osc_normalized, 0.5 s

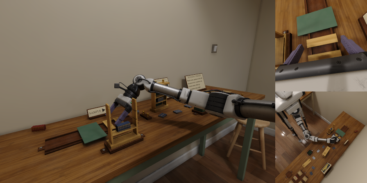R 893 212 863, 0 74 -67, 100 -1 -1, 110. Base. Camera 324 429 1142, 82 -52 -25, -55 -84 -4

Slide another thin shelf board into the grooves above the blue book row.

[-0.008, -0.001, -0.166, 0.010, -0.011, 0.000, -0.99, 0.000, 0.000, 0.000]
